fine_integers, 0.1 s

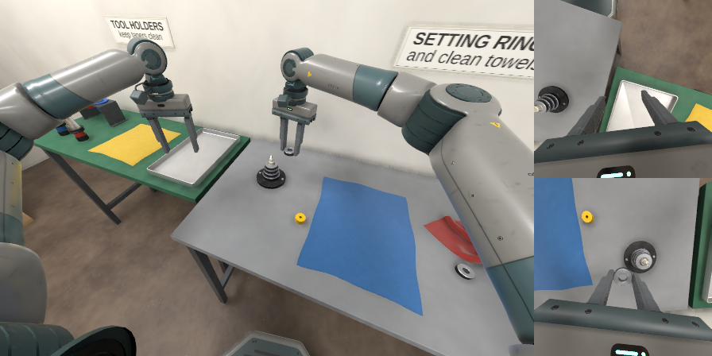R 695 40 974, -1 0 -100, 44 90 -1, 43. L 596 392 999, 0 0 -100, -24 97 0, 85. Base. Camera 138 18 1351, 72 13 -68, 18 -98 0
69475,3988,97378,-7113,-30517,95,4330,59645,39199,99859,3722,-31184,-13,8463,0,0,0

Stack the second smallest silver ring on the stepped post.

69368,9956,97462,-7124,-30583,-19,3323,59637,39200,99867,3721,-31183,1,8463,3,-1,-1
